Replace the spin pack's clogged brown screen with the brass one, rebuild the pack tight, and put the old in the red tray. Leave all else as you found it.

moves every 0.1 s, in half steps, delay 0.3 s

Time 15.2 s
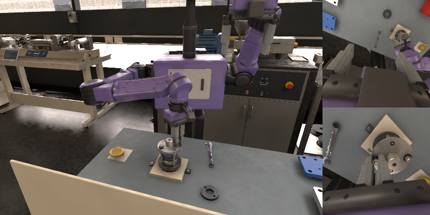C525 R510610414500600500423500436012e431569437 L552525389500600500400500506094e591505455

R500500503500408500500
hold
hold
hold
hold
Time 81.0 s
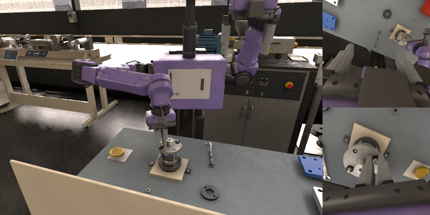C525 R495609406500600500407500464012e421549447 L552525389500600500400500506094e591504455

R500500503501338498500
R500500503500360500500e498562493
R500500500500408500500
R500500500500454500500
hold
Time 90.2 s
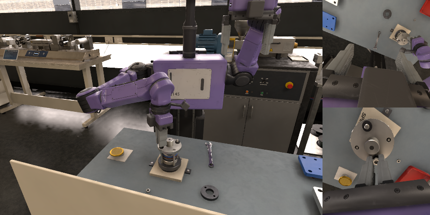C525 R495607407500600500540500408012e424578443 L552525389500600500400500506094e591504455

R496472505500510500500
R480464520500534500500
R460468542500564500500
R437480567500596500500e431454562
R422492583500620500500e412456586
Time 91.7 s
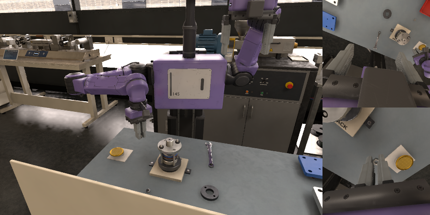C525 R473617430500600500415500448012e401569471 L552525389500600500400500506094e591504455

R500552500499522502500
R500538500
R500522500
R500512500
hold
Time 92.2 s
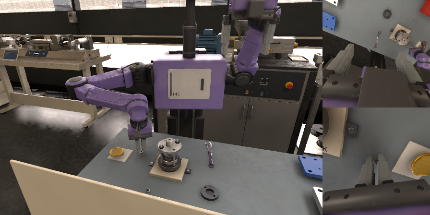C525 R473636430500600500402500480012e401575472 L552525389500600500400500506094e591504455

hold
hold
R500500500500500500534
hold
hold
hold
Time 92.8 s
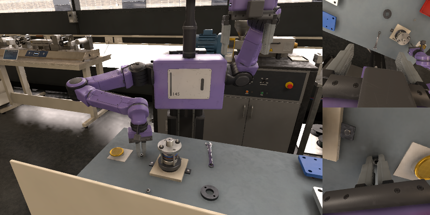C525 R472638430500600500402500480012e401576472 L552525389500600500400500506094e591504455

R500492500
R500478500
R500452500500506500500
R500424500500514500500e496476502
R500400500500524500500e500470497
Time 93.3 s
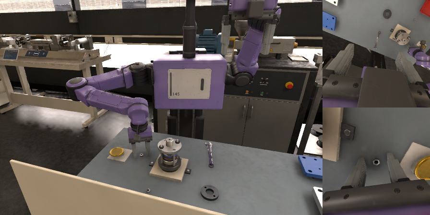C525 R472638430500600500402500480046e401576472 L552525389500600500400500506094e591504455

R502380501500530500500
R508372497500536500500
R519368487500540500500
R539380473501558498500
R564400457503584500500
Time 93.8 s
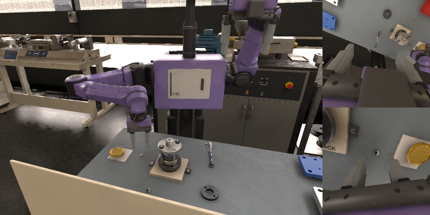C525 R472624430500600500400500490046e400571473 L552525389500600500400500506094e591504455

R587428443503606500500e567434402
R603458433502616501500e583438395
R608480430500612500500e590446403
R604492432499602502500e589454416
R588498441497586500500
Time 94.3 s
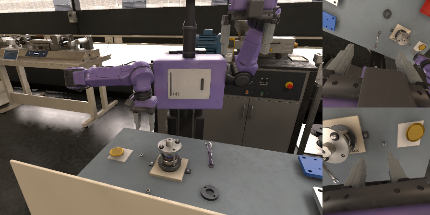C525 R482600423500600500409500541046e410556457 L552525389500600500400500506094e591504455

R568500456498566499500
R545502470498544499500
hold
hold
hold
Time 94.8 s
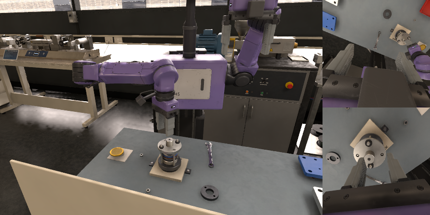C525 R500599412499600500449499586046e424549444 L552525389500600500400500506094e590505455

hold
hold
R500516500
R500530497
R498546499
R498550499e495532493
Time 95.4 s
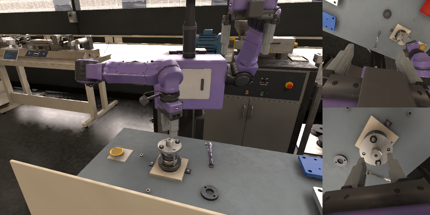C525 R502599410500600500455500589046e426548444 L552525389500600500400500506094e590505455

R500548500
R500542500
R500530500
hold
hold
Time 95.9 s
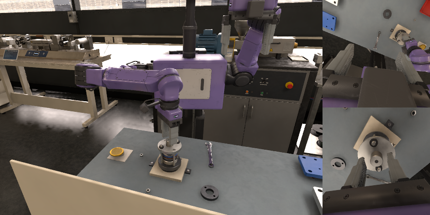C525 R502607410500600500455500589046e425554443 L552525389500600500400500507094e591504455

hold
hold
R500498500500500500460 L500500500500500500478
R500498500500500500460
R500498500500500500473
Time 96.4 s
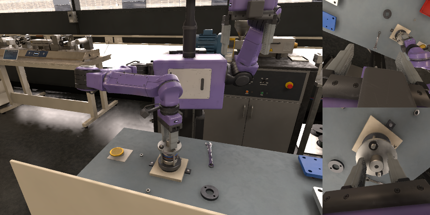C525 R502610410500600500455500589046e425555442 L552525389500600500400500506094e591504455

hold
R500494500
R500482500
R500470500 L495506503500504500500
R500458500 L488518508500514500500
R500452500 L474540515500528500500
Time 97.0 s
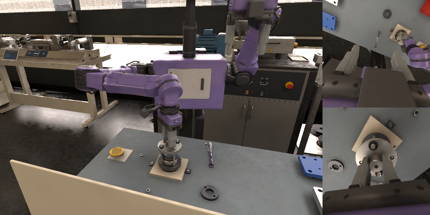C525 R502610410500600500455500589027e425555442 L552525389500600500400500506072e591504455

R497448497 L460566521500544500500
R481454489e490486512 L446588525500558500500
R456464475e476500519 L435606529500570500500
R428480461 L428614531500576500500
R407490451 L424618532500580500500e521526463
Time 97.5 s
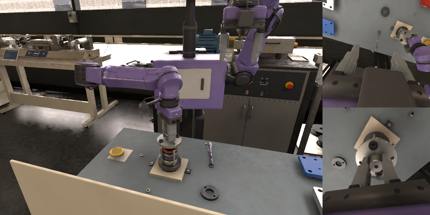C525 R501602409500600500455500589027e425550444 L547534391501600500403500526072e594504456

R396496446 L423618534500580500500
R393496444 L423618534500580503500
R393498444 L425618535500580503500
R395502444 L425618535500580503500e488544444
R401518449 L425618535500582500500
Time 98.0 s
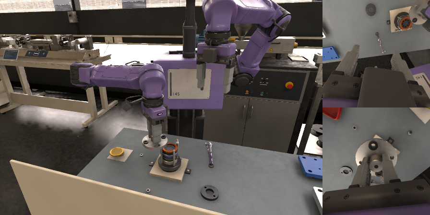C525 R487600402500600500455500589027e419552448 L534555397501600500426501567072e597507451

R415544455e477540517 L425620535500580500500
R437572466 L425620535502580501500
R463592481 L425620535500580503500
R482596493 L429614533500578503500e457564446
R497588500 L433608532499574502500e454566452
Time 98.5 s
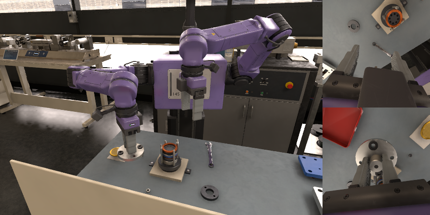C525 R467604391500600500455500589027e413556454 L519578403501600500472500596072e594516441

R503572503 L444590528499562502500
R503558503 L456570523499548502500
R503546503 L471546515499532502500
R503540503
R503538503e500522500 Le497506497
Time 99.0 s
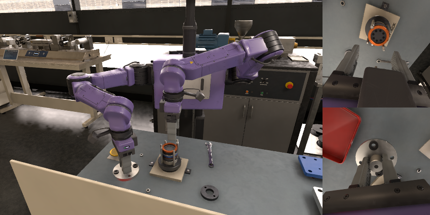C525 R464622389500600500455500589027e411565454 L505600409501600500522500598072e585528431

R503538503
R502536501
R502532501
R502524501
R502514501
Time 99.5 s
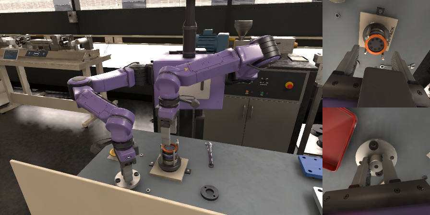C525 R464631389500600500455500589027e411569454 L502604410500600500532500595072e582531429

hold
hold
hold
hold
L500514500
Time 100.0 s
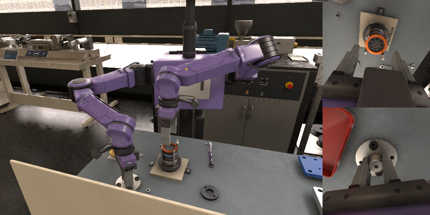C525 R464635389500600500455500589027e411571454 L502604410500600500532500595072e582531429

L500530500
L500548500503500500500
L500556500
L502560501e495532485
L500558500e496530486
L502554501e496530486
L502544501
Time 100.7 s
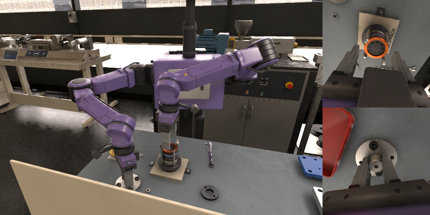C525 R464635389500600500455500589027e411571454 L502611410500600501532499595072e581535427

L502530501
hold
hold
hold
hold
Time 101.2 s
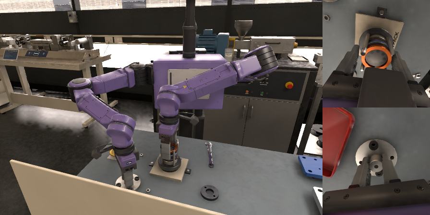C525 R464635389500600500455500589027e411571454 L502620410500600501532499595072e581539425

hold
hold
L502498501
hold
L502498501
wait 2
R502500501500500500540 L502498501500500500460
R502500501500500500540 L502498501500500500460
R502500501500500500540 L502498501500500500460
R499500502500500500512 L500500500500500500490
L500500500500500500490
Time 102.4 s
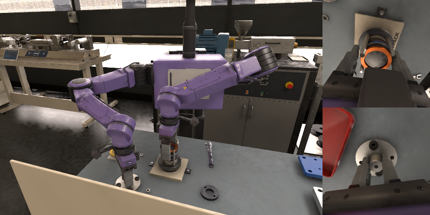C525 R464635389500600500455500589029e411571454 L502620410500600501532499595070e581539425

L500500500500500500490
hold
hold
L500492500
L500482500
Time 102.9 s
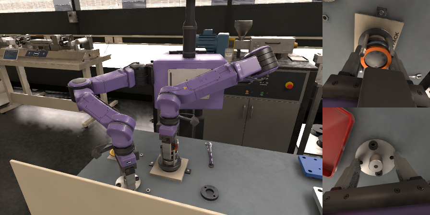C525 R464635389500600500455500589072e411571454 L502620410500600501532499595059e581539425

L500468500
L500458500
L500452500
L500448500
R500492500 L500448500
R500476500 L500448500e506482508
R500452500500502500500 L503444503e509482508
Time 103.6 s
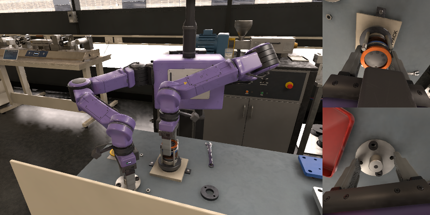C525 R464635389500600500455500589072e411571454 L502615410500600501532499595059e581536427

R502428501500504500500 L507436501497500500500
R503404500500510500500 L527438502
R503382503500516500500e500452503 L560452501
R518376510500526500500e505450497 L591472505
R543382524502538501500 L612486502
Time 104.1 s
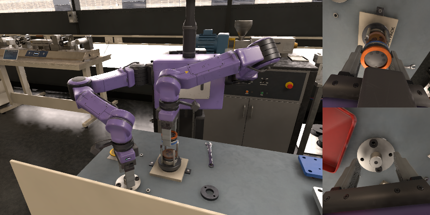C525 R464628389500600500456500590072e411567454 L503603410500600500532500595059e584531429

R575408539502550501500 L621494504e612492515
R602444554502558501500 L622498506e613502519
R617474564500562500500 L622500506
R624490568500562500500 L621498504
R622496566501562498500 L621500504
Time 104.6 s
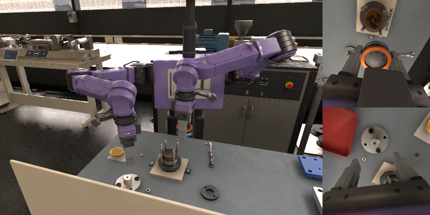C525 R471606393500600500477500597072e413557453 L521599410499600499532501595059e603528432

R615500563501558498500e551458465 L621500504e608520543
R597500553501548498500e547468470 L615500505
R575500541500536500500 L605500504
R550500528501524498500 L590500504
L568500504
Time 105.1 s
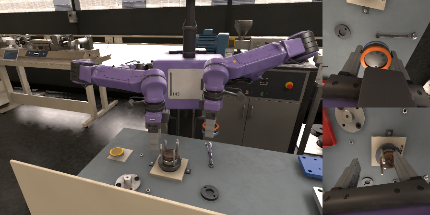C525 R492604404500600500514500599072e420549448 L542598411499600499532501595059e621529438

R509500508501506498500 L544500504
L523498501
L508498499
hold
hold
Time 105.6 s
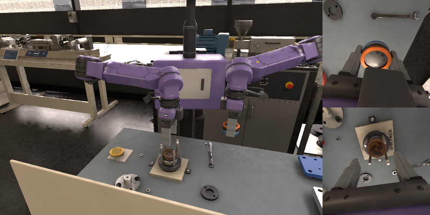C525 R502604410500600500532500595072e426545444 L559599412500600500532501595059e635534446

hold
hold
R500516500
R500532500
R499550502
R499558502e497532492
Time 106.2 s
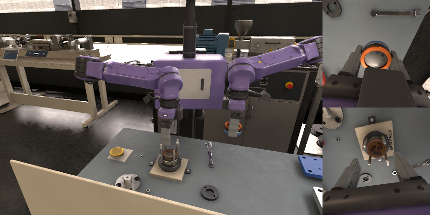C525 R502604410500600500532500595072e426545444 L560599412500600500532500595059e636534446

R499560502e498536490
R499560502
R500554500
R500548500
R502532501
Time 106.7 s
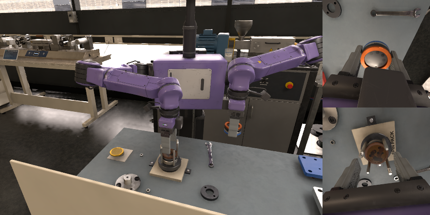C525 R502614410500600500532500595072e426550443 L560599412500600500532500595059e636534446

hold
hold
hold
hold
R500500500500500500460
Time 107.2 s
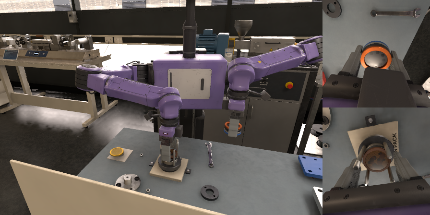C525 R502622410500600500532500595072e426554442 L560599412500600500532500595059e636534446

R500500500500500500460
R500500500500500500460
R499500502500500500490
R499492502500500500490
R499478502500500500490
R500460500
R500446500e499476507
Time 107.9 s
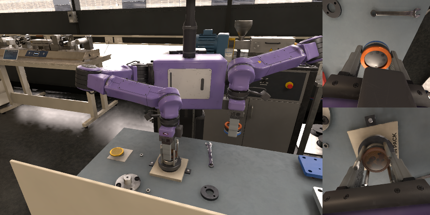C525 R502622410500600500532500595057e426554442 L560599412500600500532500595059e636534446

R500440500e498474509
R500438500e501472508
R498434499500504500500e502468510
R495430496500510500500e504464511
R480436477500526500500e497466516
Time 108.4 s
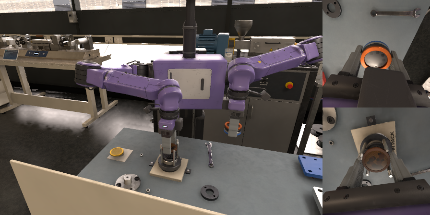C525 R502613410500600500532500595057e425551443 L560599412500600500532500595059e636534446

R454456447500546500500e491478516
R427478416500566500500e487488515
R409492397500578500500e487496512
R403498389499582502500e492500506
R400500387499584502500e497504500
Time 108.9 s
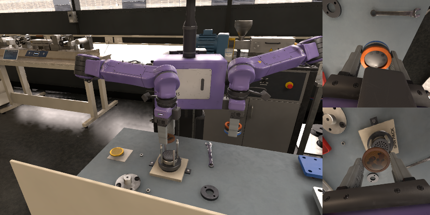C525 R497601404500600500550500587057e424544446 L560599412500600500532500595059e636534446

R400500387499584502500
R400502387499586502500
R403514389499590502500
R407536393496594502500e525516474
R423564409494592500500e521526476
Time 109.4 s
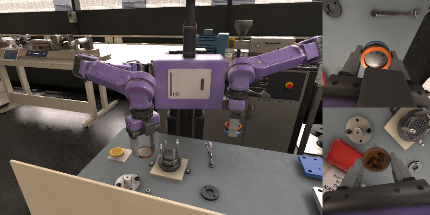C525 R480601384500600501586499551057e424544447 L560599412500600500532500595059e636534446

R443590432492580501500e511540478
R463594457490560499500
R481584479492540501500
R494558492492524501500
R500534500
